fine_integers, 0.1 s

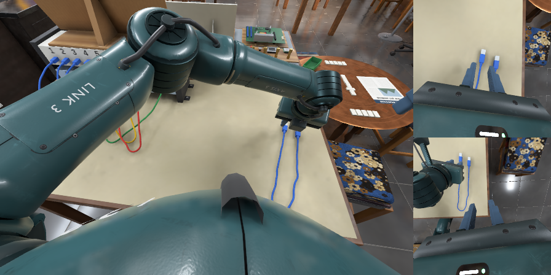R 374 -301 262, 17 3 -99, 17 -99 0, 29. L 502 -191 59, 42 -10 -90, -24 -97 0, 27. Base. Head 8 52. Camera 104 11 462, 61 9 -79, 14 -99 0
37389,-30142,26190,-31067,-2624,-2657,2888,50235,-19065,5881,29938,-3618,6830,2714,0,0,0,1404,9084

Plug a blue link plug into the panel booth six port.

37393,-30142,26189,-31066,-2623,-2658,2888,50948,-19134,4523,29503,-3441,8340,2714,1,-2,-1,1402,9081
